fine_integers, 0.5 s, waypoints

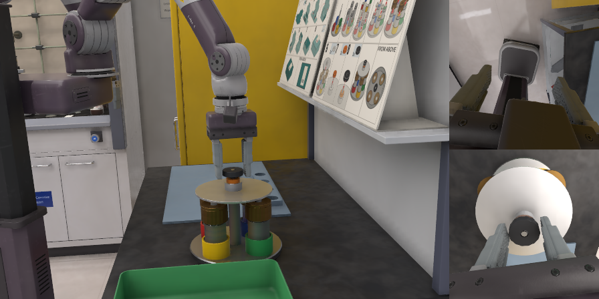R -128 -611 175, 0 1 -100, -44 90 0, 48. L 412 4 232, 0 0 -100, 0 -100 0, 94. Base. Camera -1024 -873 442, 93 29 -23, 29 -96 -4
-12753,-61069,17519,-7099,30560,84,4821,41225,404,23164,-31396,1,16,9400,0,0,0

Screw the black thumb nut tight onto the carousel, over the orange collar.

-12757,-61156,17519,-13706,28244,34,2958,41237,396,23159,-31395,-2,47,9400,20,7,7
